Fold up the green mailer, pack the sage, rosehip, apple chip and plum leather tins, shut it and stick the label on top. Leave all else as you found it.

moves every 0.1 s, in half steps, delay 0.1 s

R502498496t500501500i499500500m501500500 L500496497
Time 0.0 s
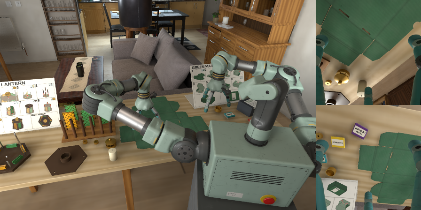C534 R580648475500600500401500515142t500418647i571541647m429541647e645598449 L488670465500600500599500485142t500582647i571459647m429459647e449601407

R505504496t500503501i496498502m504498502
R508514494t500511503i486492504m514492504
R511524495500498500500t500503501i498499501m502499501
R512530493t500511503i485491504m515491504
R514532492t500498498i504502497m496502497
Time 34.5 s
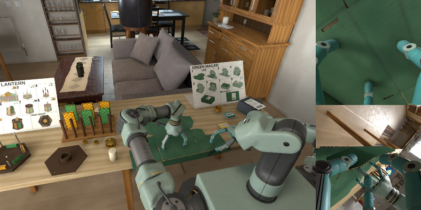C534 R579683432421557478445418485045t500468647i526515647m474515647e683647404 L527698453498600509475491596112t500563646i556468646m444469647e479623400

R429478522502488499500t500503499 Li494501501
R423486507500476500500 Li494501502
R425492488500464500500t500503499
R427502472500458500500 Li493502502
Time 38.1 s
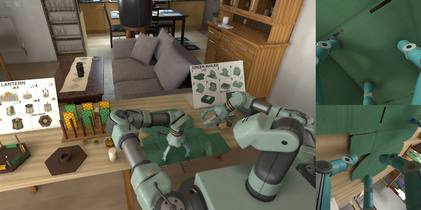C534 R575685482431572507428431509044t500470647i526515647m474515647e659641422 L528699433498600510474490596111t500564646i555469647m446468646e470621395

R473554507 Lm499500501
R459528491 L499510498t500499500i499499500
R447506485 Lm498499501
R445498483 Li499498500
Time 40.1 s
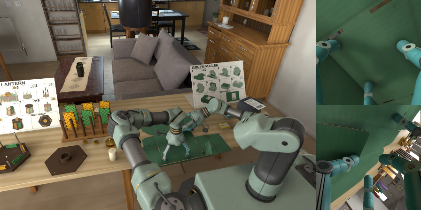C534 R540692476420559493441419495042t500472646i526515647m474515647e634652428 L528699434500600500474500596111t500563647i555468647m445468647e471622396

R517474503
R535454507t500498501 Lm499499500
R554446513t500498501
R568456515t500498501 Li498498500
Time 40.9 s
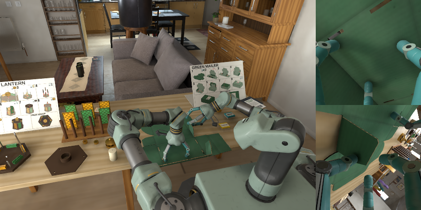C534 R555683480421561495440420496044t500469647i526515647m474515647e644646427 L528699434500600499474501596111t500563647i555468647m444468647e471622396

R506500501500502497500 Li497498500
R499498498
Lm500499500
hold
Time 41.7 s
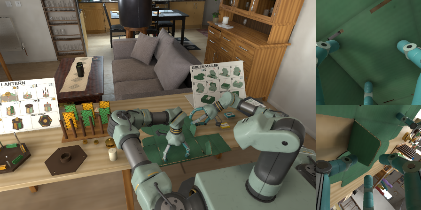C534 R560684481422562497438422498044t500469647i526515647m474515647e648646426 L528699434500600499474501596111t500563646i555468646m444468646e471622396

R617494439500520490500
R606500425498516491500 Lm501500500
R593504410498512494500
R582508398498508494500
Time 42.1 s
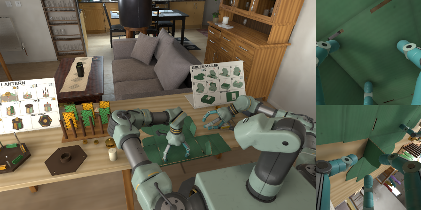C534 R579684472426567506433426505044t500469647i526515647m474515647e670643416 L528699434500600499474501596111t500563647i555468647m445468646e471622396

R575510393499508496500
R573510390499506496500
R571514391499506496500
R567528399499508496500
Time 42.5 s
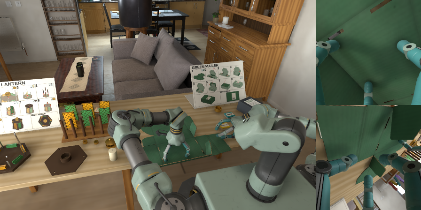C534 R593686454428569510432427509044t500469647i526515647m474515647e687642401 L528699434500600500473500596111t500563647i555468647m445468646e471622396

R559546412499510496500 Lm501500501
R540564443498510497500
R523570473499510498500e513506478
R506554495e498506501 Lm501499501
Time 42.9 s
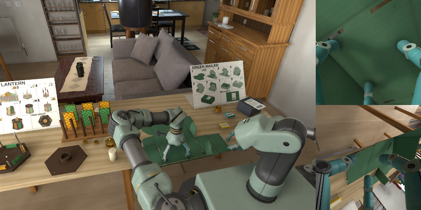C534 R604694438431571514431429514044t500469647i526515647m474515647e698641386 L528699434500600499473501596111t500564647i555468647m445469647e471622396

R500528503e496506505
R487506512 Li497499501
R474498522
R462498530 Lm501499500
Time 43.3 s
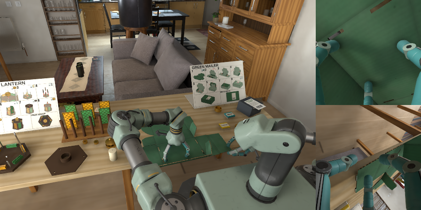C534 R604700439431571516431429515044t500469647i526515647m474515647e698642386 L528699434500600499473501596111t500563647i555468647m445468647e471622396

R461498531
R471498521 Li497499500
R485490511
R491460502500496500500t500501500
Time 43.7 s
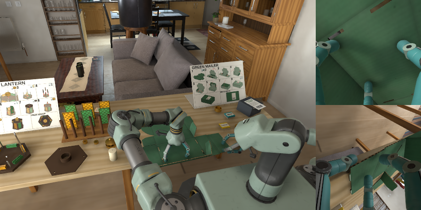C534 R598700444431571515431429515044t500469647i526515647m474515647e693644393 L528699434500600499473501596111t500563647i555468647m445468647e471622396

R489426498500488500500 Lm502500500
R479402495500476500500
R470396492500466500500
R456398488500458500500
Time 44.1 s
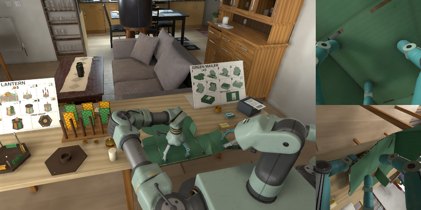C534 R597691444430571511430429511044t500469647i526515647m474515647e693641394 L528699434500600500473500596111t500564647i555468646m445468646e471622396

R447402485500456503500
R434412481500458510500
R427422479497464517500t500502499 Li497500501
R418434476497474520500e451494545
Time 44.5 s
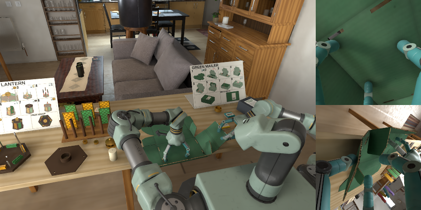C534 R587672441428569492432427492045t500469647i526515647m474515647e684637404 L528699434500600500473500596111t500564647i555468646m445468646e471622396

R411444473495482521500e453498544
R403458472496488518500t500502499
R399476470498490514500 Lm502500501
R397494471499490508500t500502500
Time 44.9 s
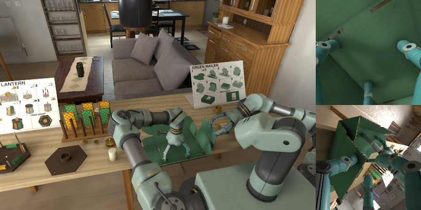C534 R572664436422560482442420487044t500470646i526515647m474515647e676637412 L528699434500600499473501596111t500564647i555468647m445468646e471622396

R400516472500492500500 Lt500501499
R411544473504496485500
R423558477507498475500
R449548485508500477500t500498501 Lt500501500
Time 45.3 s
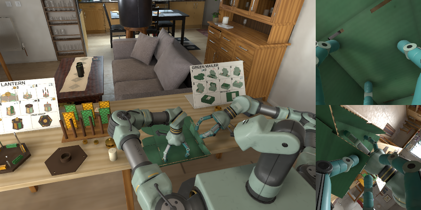C534 R557666433423560478442420484042t500472646i526515647m474515647e667638418 L528699434500600499473501596111t500564646i555468647m445468647e471622396

R476524491t500494501i502502500m497502500
R508486501500502500500t500492502
R532460506498500507500t500491502 Lt500500501
R552452514t500490501i503502499m497502499
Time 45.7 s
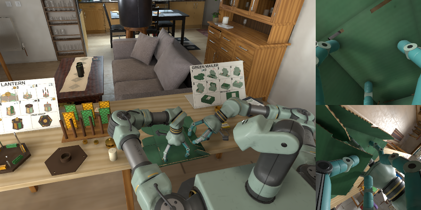C534 R551671431429568480435427482045t500471646i527516647m472516647e660636422 L528699434500600499473501596111t500564646i555468647m445468647e471622396

R562456517500500500500t500491500
R569468519501500494500t500491500i504502500m496502500
R573476518503500490500t500493500i504502500m496502500
R582488514503504490500
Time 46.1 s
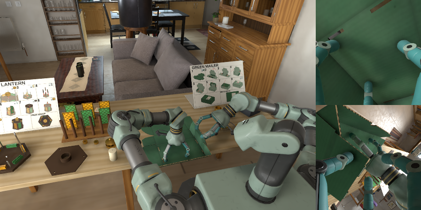C534 R561664434428567480435426482058t500460647i530518646m469518646e667633418 L528699434500600499473501596111t500564646i555468647m445468647e471622396

R591500505502508493500i502501500
R597520483500516497500t500503500 Li496500500
R591538458500524503500t500505500
R551550428499534508500
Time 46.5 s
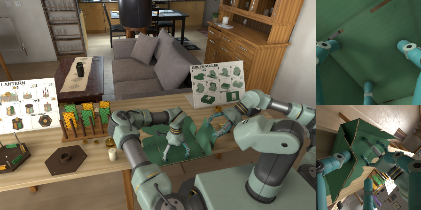C534 R577664435430570484432429484064t500456647i533519646m467519646e678632410 L528699434500600499473501596111t500564646i555468647m445468647e471622396

R503552409498538514500 Lt500500501
R449552413498528514500
R416552435e466526532 Li497500501m502499500
R409548460
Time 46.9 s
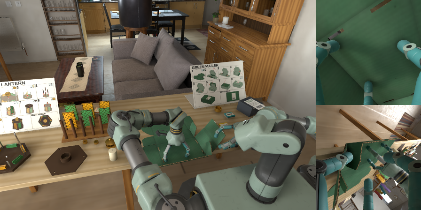C534 R581673422424566498435424498062t500460647i533519646m466519646e690637398 L528699434501600500473500596111t500564647i555468646m445468647e471623396

R417542479
R442524503
R462508526
R474496546
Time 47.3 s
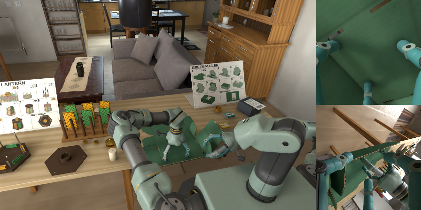C534 R566681419423564499436423499062t500460647i533519646m466519646e679641408 L528699434500600500473500596111t500563647i555468646m445468646e471622396

R478492548 Li498501501
R483494535 Lm502500501
Lt500500499
Li498501501m501501501
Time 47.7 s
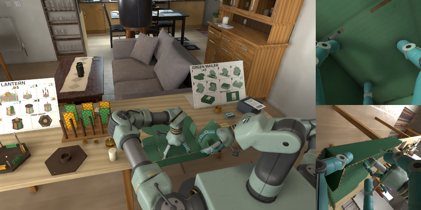C534 R563680425423564499436423500062t500461647i533519646m466519646e676641411 L528699434500600500473500596110t500563647i555468647m445468647e471622396

hold
Rt500501499 Lm501501500
hold
hold
R515484474501492494500t500498500i503501500m498502500 L498492497t500502501i500500501m499499500
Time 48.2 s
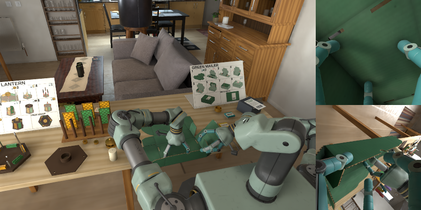C534 R563680426423564499436423500062t500461646i533519646m466519646e676641411 L528699434500600499473501596111t500564646i554468647m445468646e471622396

R529468452505482489500t500496500i505503500m496503500 L496472498499498498500t500499501i498501500m501500500
R532450449506466478500t500494500m496503500 L486456501498488494500i499501500
R524444465510450470500i504502500m496502500 L476444505496474488500t500496500i498501499m503502500
R511440485510440463500t500496500i504502500m496502500e437422546 L465446506497464485500t500495500i497502500m505503501
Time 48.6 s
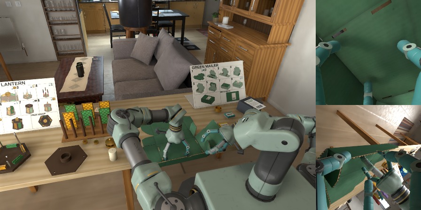C534 R567675420429570492431429490071t500456646i537522646m463522646e678637410 L527695434502600498470503595109t500564647i553469647m446468646e471620396

R502442496510434463500t500496500i504502500m496502500e419418552 L462450508495462484500t500488500i488507500m514509500
R491450504515432467500t500496500i504502500m496502500e406418551 L462452508495462484500t500497500i498501500m502502500
R484464512523430471500t500496500i503502500m496502500 L464452509494462482500t500493500i489507499m511507499
R474480519531428478500t500497500i503502500m496502500 L466452508494460482500t500503500i502499500m497498500
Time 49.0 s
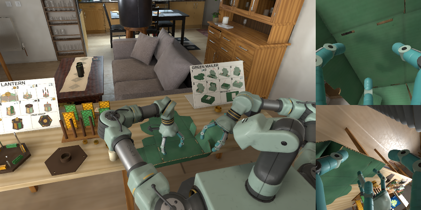C534 R568667419452584475428445457080t500451646i542524646m459524646e667624418 L521687436512599496450509586092t500556647i546473647m454474647e463619391

R466494525536426481500t500497500i503502500m496502500 L464452509495460484500t500499500i500500499m500499500
R460502530537424483500t500497500i504502500 L464454509495460484500t500502500i501500500m500499500
R456506532538424484500t500497500i503502500m497502500 L463458510495460484500t500497500i498501500m502501500
R455508533538424484500t500496500i504502500m497502500 L461466511495460484500t500495500
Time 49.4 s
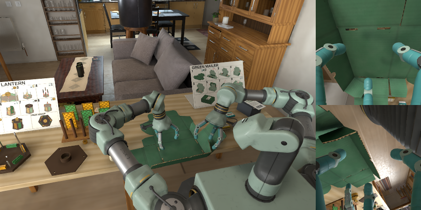C534 R563666424473593476450465421088t500448646i545526646m455526646e650614424 L515679438523597498432518572090t500555647i545474646m455474647e457618386

R455510533539424486500i503502500m497502500 L461474514494458482500i497502500m503502500
R456508532541422485500t500496500i504502500m496502500 L460484517494456482500t500496500
R459510532539424486500i503502500 L458492521495452479500t500497500i495503500m504503500
R462516530538426484500t500496500i503502500m496502500 L456504525495450479500t500486498i482510497m518511497
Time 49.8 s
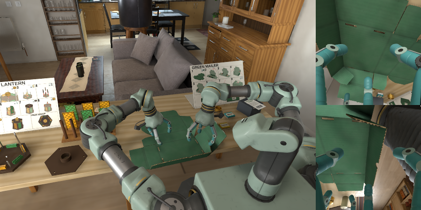C534 R556668430490599490490489401097t500443646i549528647m451528647e633606426 L509675441533594501419528552081t500550647i542476647m458476647e451620381

R464528529532432486500 L456510528493448478500t500495500i496502500m504503500
R466562528517452490500t500495500i504502500m496502500 L456514528493448478500t500499500i499501500m501501500
R467594526502476493500t500497500i503501500m498501500 L454514529493448478500t500498501i503498501m497498501
R477624519493494498500t500497500i503502500m497502500 L457516529495448479500
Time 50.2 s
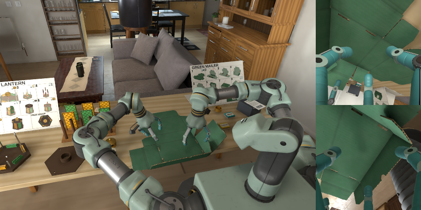C534 R549675436499600504526504403106t500439646i553530647m447530647e621602426 L501677446544589510412541524066t500544647i535480646m465480646e446625377

R487630512494500499500 L457516529495448479500i497501500m503501500
R497608502500500500500 L457514529495448479500t500497499i496503499m505503499
R501574494510500503500 L457514526493448478500t500489497i486508496m514508496
R503540490522500506500 L457514526493448478500t500498500i499501500m501501500
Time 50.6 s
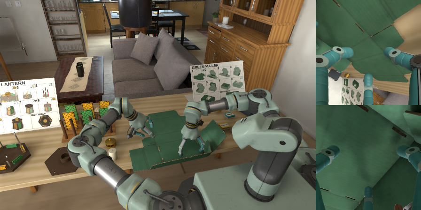C534 R547697438500600502527501404110t500437646i554532647m445532647e614618430 L492680452551583522416554492053t500536646i530483645m471483645e441633371

R505522489530500510500 L456514528493448478500t500490498i490506498m510506498
R506508491524500509500 L458514528495448479500t500500501i501499502m498499502
R505508494514500505500 L458518528495448479500t500495499i494503499m506504499
L464530529494452482500t500487496i484509494m516509494
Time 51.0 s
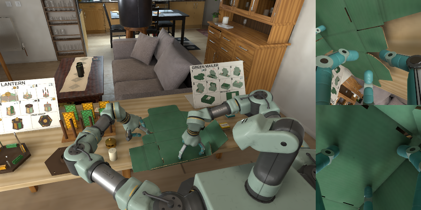C534 R547699437496599515527515405111t500436646i555531646m445531646e616618430 L486682457553578534428562468043t500531645i525486645m475486645e439637369

Rt500500501 L470544527495460484500t500499500i498501500m502501500
L483558520497474490500t500493499i492505498m508504498
L497562512t500507503i510494504m490494504
L522546509
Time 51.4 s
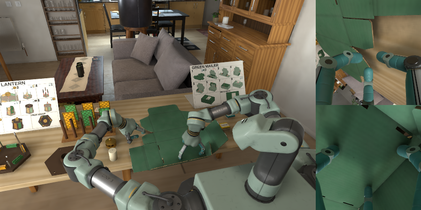C534 R547699437496599515527516405111t500436647i555531646m445531646e616618430 L480690462551574543443567452025t500524644i517490643m483490643e438643367

Ri500502501 L540524510500498500500i509495503m491495503
L555504514e519500526
L557498513
R503512500492500499500 L541496509
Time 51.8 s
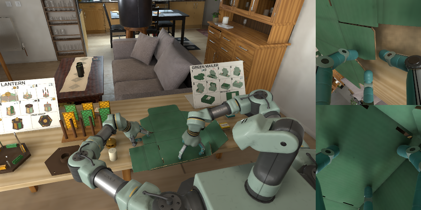C534 R547699437496599515527516405111t500436647i555531646m445532646e616618430 L487695464551574544444567451043t500530646i526485646m474485647e441646369

R502514503482502496500i500502501 L524494502502502499500
R502516506474502495500t500500499 L516472498506514491500
R502516506472500493500 L520450497513526483500
R502516503479500495500m499500501 L536438501516534478500
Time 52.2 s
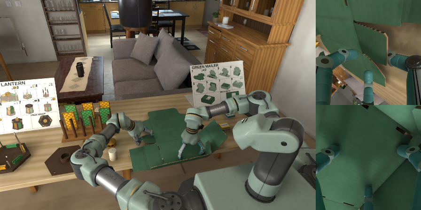C534 R547699438499600505527505404111t500437646i555531647m445532646e615619430 L491693464554572543444569455044t500530646i526485647m474485647e442646371

Ri500502501 L549442506517536475500
L565456512513528481500
Rm499499501 L573472516508520487500
Rt500499501 L577496518504510492500t500498500
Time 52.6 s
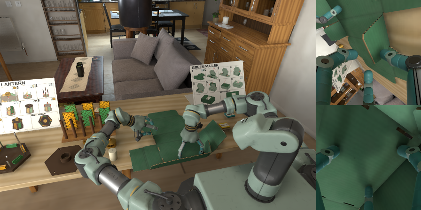C534 R547699438501600498527498404111t500437646i555532647m445533647e613620430 L500684465570561537446579472045t500532647i526485647m474485647e445647374

L573518518
Rm499499500 L565540517t500498500
Ri500501500m499498500 L553552515500500500500
L534540510t500499500
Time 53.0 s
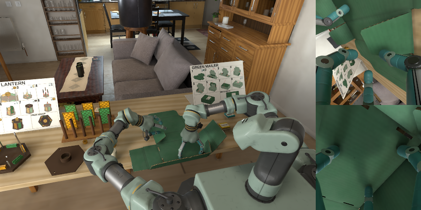C534 R547699438500600499527499404111t500437647i555532647m445533647e613620430 L512687468573559535447581474043t500530647i526485647m474485647e450650379

Rt500498500 L518522504
Ri500501500 L506504501
Rm499498500 L500496500t500503500i502499500m498499500
L490478497500506503500t500504500
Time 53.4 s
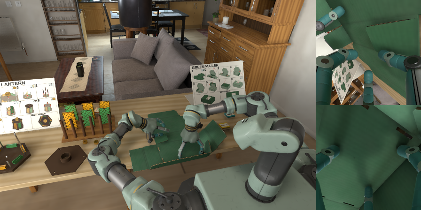C534 R547699438500600499527499404111t500437647i555532647m445532647e613620430 L515692469573559535447581474043t500529647i526485647m474485647e453653381

L478458494500512503500t500506500i503498500m497498500
L467450489500514503500t500507500i503498500m497498500
Ri500501500 L463456487t500507500i503498500m497498500
Rm499498500 L461466487t500507500i504498500m496498500
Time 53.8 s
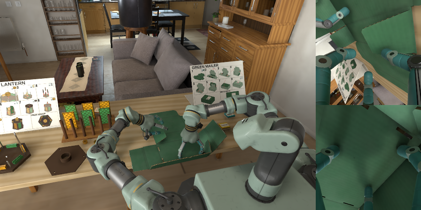C534 R547699438500600499527499404111t500437647i555532647m445532647e613620430 L511686468574560531445580478052t500535646i529483647m471483647e453650381

L458474486i504498500m496498500
L456484488i504498500m496498500
L458492486t500502500i505497500m495497500
Rt500498500 L466498490498502501500t500502500
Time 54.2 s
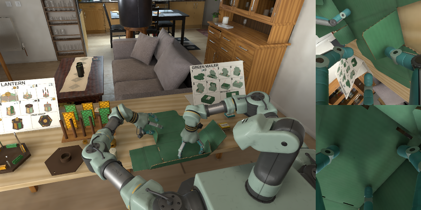C534 R547699438500600499527499404111t500437647i555532646m445532646e613620430 L503682466574560530444580478063t500541646i534481647m466481647e449647379

L477502492498506501500t500503500i504498500m496498500
L488504497500508503500t500503500i504498500m496498500
Rm499497501 L493506498500508503500t500504500
L495506496500508503500t500504500i504498500m496498500
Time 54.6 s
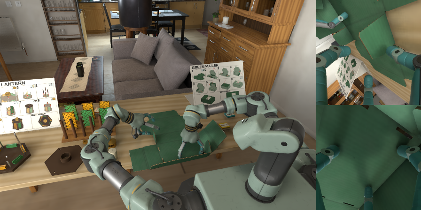C534 R547699438500600499527499404111t500437647i555532646m445532646e614620430 L499682465575560527443580479072t500544646i538478647m462478647e449646379

L496506498500508503500t500504500i503498500m497498500
L500510497500506503500t500504500i504497500m496497500
L503514500498506504500t500504500
Ri500502500 L508520501t500504500i504498500m496498500
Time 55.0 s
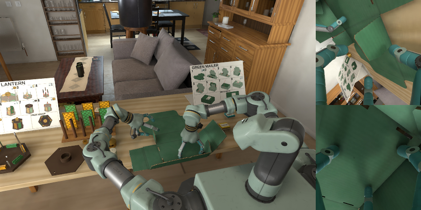C534 R547699438500600499527499404111t500437647i555532646m445532647e614620430 L498684465575562524441579482081t500549646i542476647m458476647e450646380

L511520505498504504500t500504500i503498500
L512522503498504504500t500505500i505498500m495498500
L512520503t500503500
L508514501500502503500
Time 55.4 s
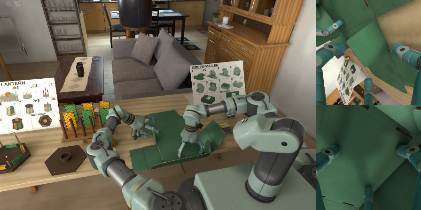C534 R547699438500600499527499404111t500437647i555532646m445532647e614620430 L499688465574563521439577482091t500554646i546473647m454474647e452646382

L506506501i501499500m499499500
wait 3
Rm499497500
L504498499
Ri500502501
L506498501
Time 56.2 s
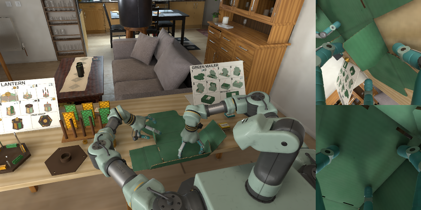C534 R547699438500600499527499404111t500437647i555532646m445532647e614620430 L500690466574564521438577482094t500555646i548472647m452472647e454647383

hold
Rt500497501
hold
hold
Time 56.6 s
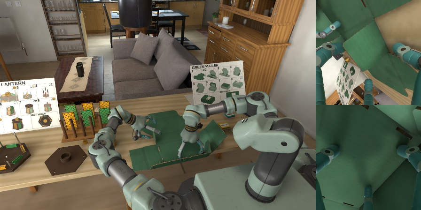C534 R547699438501600499527499404111t500437647i555532647m444531646e613620430 L501690466574564521438577482094t500555646i548472647m452472647e454647383

R505512496504500502500
R506510495510500503500
R508510494515500504500t500498499
R508508494518500507500m501499501 L503498498
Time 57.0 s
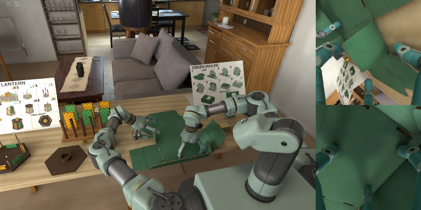C534 R547699438500600502528502404112t500435648i555532647m444531646e614619430 L501690466574564521438577482094t500555646i548472647m452472647e454647383

R508508494520500507500t500500499i501501500
R508508494520500507500
Rt500501500i501501500
Rt500502500m502500501 L504498499
